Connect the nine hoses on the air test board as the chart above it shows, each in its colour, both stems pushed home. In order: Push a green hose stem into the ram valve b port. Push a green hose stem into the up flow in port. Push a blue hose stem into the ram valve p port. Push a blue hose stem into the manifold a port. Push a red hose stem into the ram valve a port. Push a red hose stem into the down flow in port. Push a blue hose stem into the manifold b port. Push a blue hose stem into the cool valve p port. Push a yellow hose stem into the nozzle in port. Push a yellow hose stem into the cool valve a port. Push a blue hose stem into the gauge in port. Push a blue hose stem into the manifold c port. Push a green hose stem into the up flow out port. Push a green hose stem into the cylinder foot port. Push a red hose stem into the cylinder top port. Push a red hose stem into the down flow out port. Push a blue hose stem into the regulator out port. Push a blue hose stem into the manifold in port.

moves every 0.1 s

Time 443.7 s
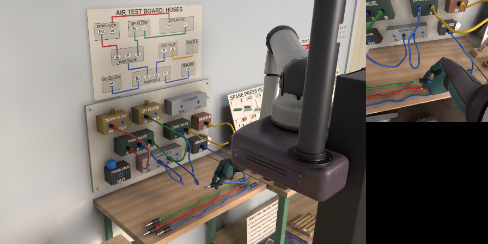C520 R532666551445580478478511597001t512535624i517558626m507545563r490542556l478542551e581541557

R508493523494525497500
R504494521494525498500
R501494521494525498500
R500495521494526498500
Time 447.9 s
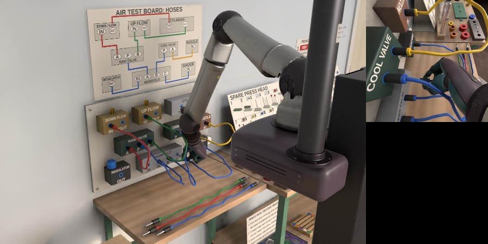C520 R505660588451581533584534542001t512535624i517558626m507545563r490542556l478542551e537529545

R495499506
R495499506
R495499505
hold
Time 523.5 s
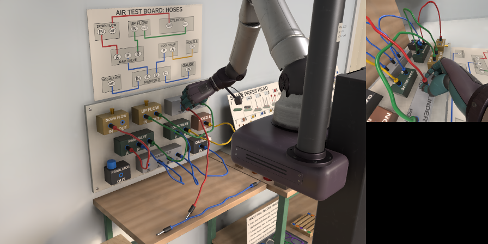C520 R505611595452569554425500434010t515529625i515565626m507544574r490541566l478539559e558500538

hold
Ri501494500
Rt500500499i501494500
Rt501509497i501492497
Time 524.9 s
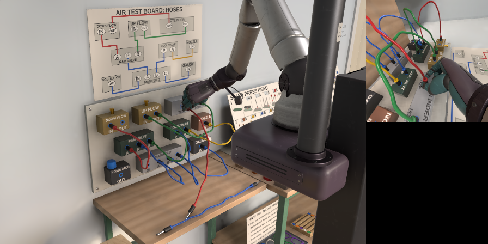C520 R505611595452569554425500434002t515534624i516558625m507544566r490541558l479540553e558500539

R496498506t502520493i504481492m500500497l500501498
R494498509t502524491i504477490m500501498r499501499
R492498510t502528488i504474487m500501498l500501499
R491499511t501531486i502471484r500501499
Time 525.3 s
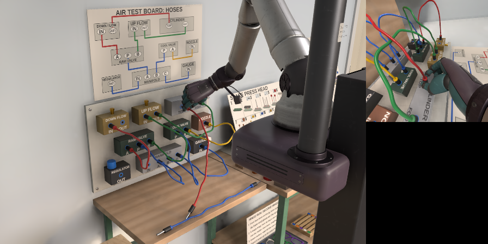C520 R504611597452570553425500433000t518536624i519558625m507545563r490542557l478541551e557501539

R491498511t502533484i504468482r500501499
R491497511t503536481i506465480
Rt502536481i506466480
hold
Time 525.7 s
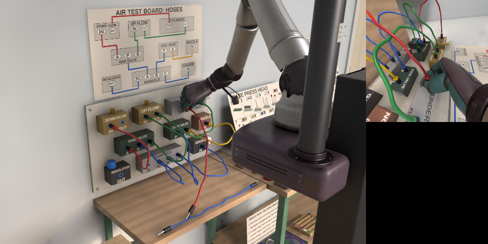C520 R503613599453571553425500433000t521542622i517552624m507545562r490543556l478542551e556503540

Rt499529484i506471482
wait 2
Rt498522489i504477488
R498490502t499508497i501492497
Rt500499500i500501500
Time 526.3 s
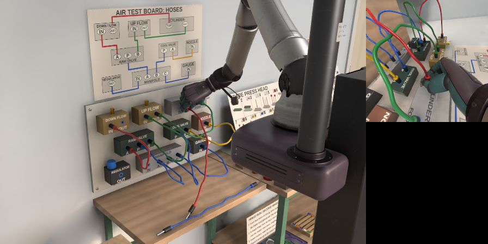C520 R503613599452570553426500433000t522542622i517553624m507545562r490543556l478542551e556503540

R499491501t500497500i500503500
R500491500t499497500
R502494498
R505496495
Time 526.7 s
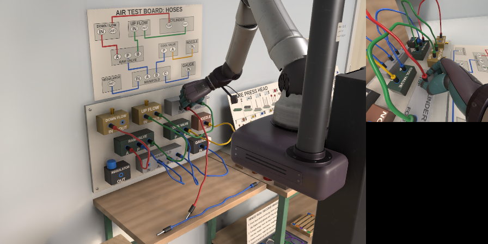C520 R502611599452569554425500433001t524536623i517559625m507545562r490543556l478542551e556502540

R507498492t498504498i500496498
R509498489t497505498i500495498
R511499486i500494498
R512499485t498507498i500493498
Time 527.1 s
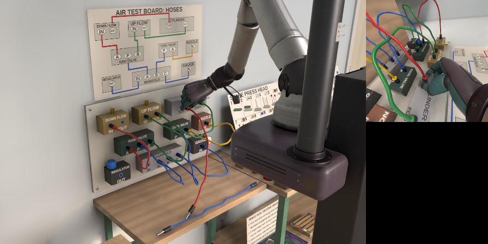C520 R504610597452569554425500434003t521535623i517560625m507545562r490543556l478542551e557501539

R512499484i501492497
R511499485t500508497i501491497
R510499486t501509497
Ri501491497e506496498
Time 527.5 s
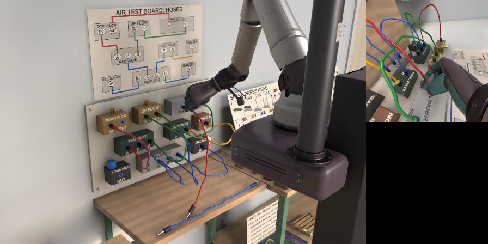C520 R507611593452569554425500434000t520538622i517556624m507545562r490543556l478542551e559499538

Rt502507497i501493497
hold
hold
Rt503507498
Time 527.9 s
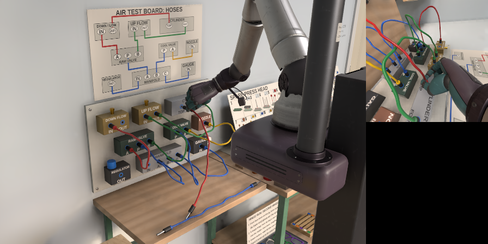C520 R508610592452569554425500434000t520539622i517555623m507545562r490543556l478542551e560498537

Ri501495498
hold
R501498499t503506498
R499498501
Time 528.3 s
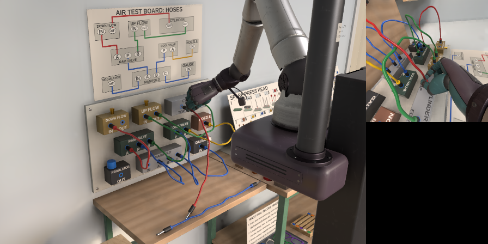C520 R508610592452569554425500434000t521539622i517556623m507545562r490543556l478542551e560498537

R498497503i501494498
R496497506t503506498
R494497508
R493498510i501495498
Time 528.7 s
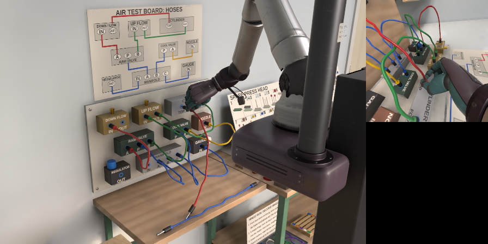C520 R507610593452570553426500433000t522540622i517555623m507545562r490543556l478542551e559499538

R492498511t502505498
R492498511i500496499
R493497511
hold
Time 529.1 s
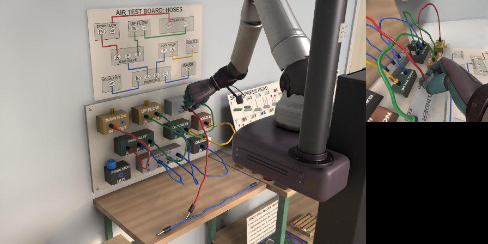C520 R506610595452570553426500433000t529541621i517558624m507545562r490543556l478542551e558500538

Rt494503499
Rt493503499
Rt492502500i501492498
Rt490502500
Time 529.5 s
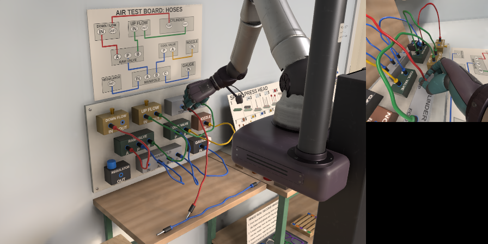C520 R506610595452570553426500433000t528541621i517558624m507545562r490543556l478542551e558500538

Rt489502500
Rt488503500i500492497
Rt487503500i500491497
hold
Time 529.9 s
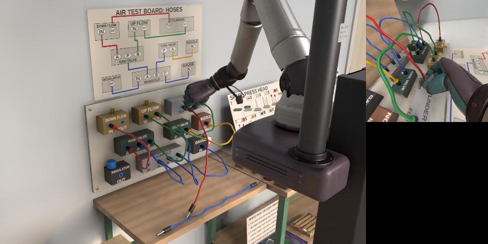C520 R506610594452570553425500433000t527540621i516557624m507545562r490543556l478542551e558500538

Rt486502499i501491496
Rt486502499
Rt485502499i502490496
R496497507t485502499
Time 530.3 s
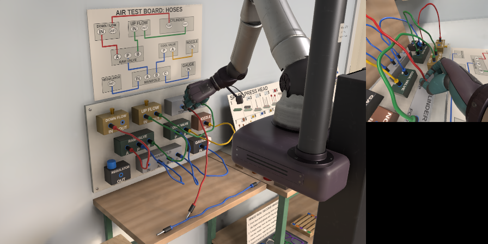C520 R506610594452570553425500433000t526540621i516557624m507545562r490543556l478542551e558500538

R495496507t484502499i502490496
R494497507t483503499
Rt481497501i499497500m500499505r500498505l500498504
R493499507t487498501i500496499m499499511r500498509l501497508
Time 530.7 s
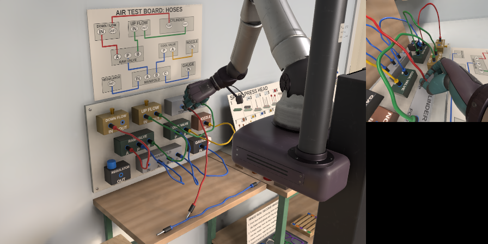C520 R506610594452570553425500434000t526540621i516557624m507545563r490542557l478541552e558500538

Rt490505499i501491497m499499507r500499506l501498505
R494500508t491507499i502489496m499500500r500501499l501501500
R495500509t491504500i501492498m500500497r500500497l501501498
R496499509t490501500i501494498m500500497r500500497l501501498
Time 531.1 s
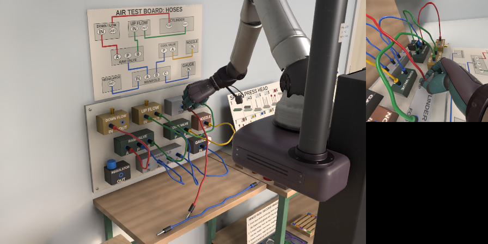C520 R506610595452570553425500434000t526541622i516558624m506544568r490541561l479540555e558500538

Rt490499501i501496499m500500497r500501497l500500498
R498497505t490498501i500497499r500501497
Rt490497502i500498500r500501498
R498497503t491496502i500498500m500500501r500500501
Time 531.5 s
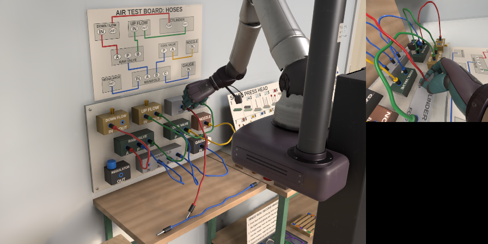C520 R505610596452570553425500433000t525540622i516559625m506544565r490542558l479540553e558500539

R497498503t490495502i500498500m500500502r500500502l500500501
Rm500500503r500499503l500500502
Rm500500503r500499503l500499503
Rm500500503r500499503
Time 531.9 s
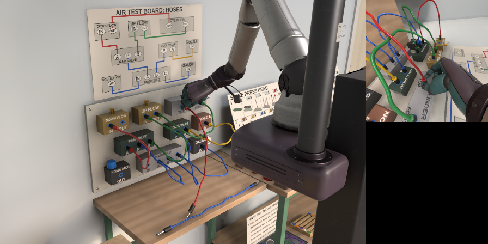C520 R504610597452570554425500434004t516534624i516560626m506544569r490541561l478540556e558500539

Rm500500503
Ri500498499r500500502l501500501
Rl501500501
Rm500500501
Rl500500501
R501499498m500500501
hold
Rr500500501
hold
Ri500498500
Rt500502500
hold
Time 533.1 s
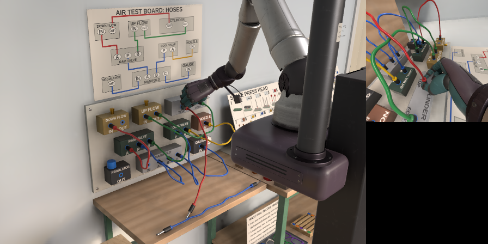C520 R504610597452569554425500434004t515533625i515561626m506544572r490541565l479539558e558500539

R501499499
hold
R501500499
R500501498
hold
R500501498
hold
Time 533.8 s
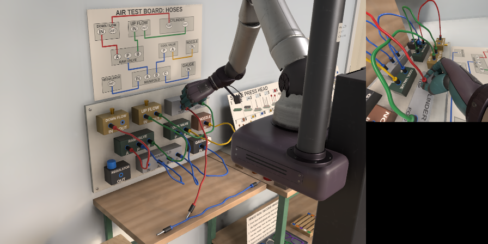C520 R504610597452569554425500434004t515533625i515560626m506544572r490541565l479539558e558500539

hold
Rt501502499
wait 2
Rt501503499i500498499
Rt502508498i501493498r500500499
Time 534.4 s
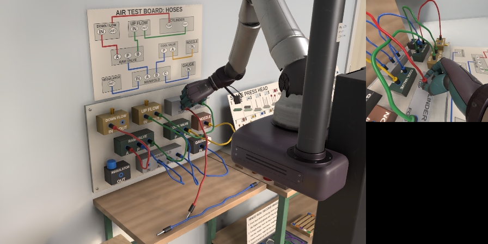C520 R504610597452569554425500434004t515533624i516560626m506544572r490541565l479539558e558500539

Rt503515496i502487496m500500497r500500497l500500498
Rt503519493i503482493
Rm500500497r500500497l501501498
R500499500t503519493m500500497r500500497l501501498
R499499502m500500497l501501498
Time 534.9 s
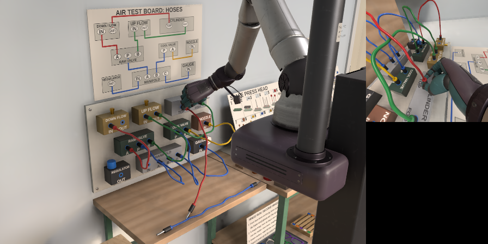C520 R504610597452569554425500434002t515534624i516558625m506544568r490541560l479540555e558501539

R498499503m500500497r500500497l500500498
R497499505
R497499505t503522492i504480492m500500497r499501497l500500498
Rt503526489i504476489l500501498
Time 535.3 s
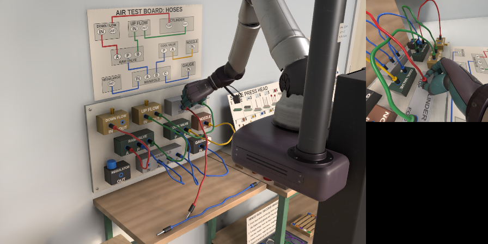C520 R504610597452570554425500434001t517535624i518559625m506544565r490541557l479540553e557501539

R497499504t503529487i504472487m500501497
Rt503532485i503469484r500501499l500501499
Rt504535482i504465480r500502499
Rt504536481i506464479
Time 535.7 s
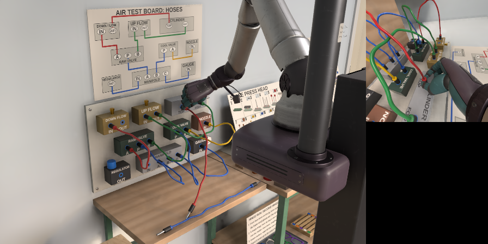C520 R504610597452570553425500433001t517536624i516558625m506545563r490543556l478542551e557501539

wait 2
R498498503
R498498504
hold
R498498505
R497498505
